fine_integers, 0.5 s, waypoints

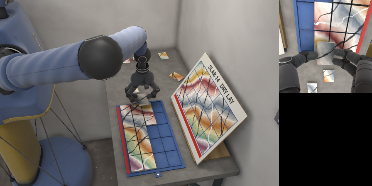R 637 -153 892, 0 1 -100, -100 -9 0, 41, tips 0 -33 159, 15 31 160, -15 31 160. Base. Camera 539 -1137 1810, 6 74 -66, 100 -10 -1
63734,-15250,89155,-23148,21159,153,4125,0,-3262,15923,1517,3109,16013,-1517,3117,15997,0,0,0

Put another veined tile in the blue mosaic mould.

66062,-28765,89258,-23072,21258,-6,2655,0,-2443,15606,1517,2521,15813,-1517,2535,15794,3,-2,-4
